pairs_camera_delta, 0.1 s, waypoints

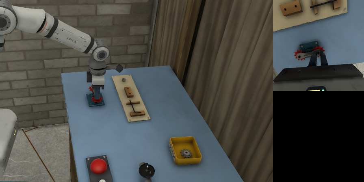R -169 16 1332, -11 78 62, 14 63 -76, 11. Camera 910, 11 -78 -61

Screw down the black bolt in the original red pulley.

position x=+0 y=+1 z=+1 rotation rx=+0.0 ry=-0.4 rz=-0.3 grip=-11
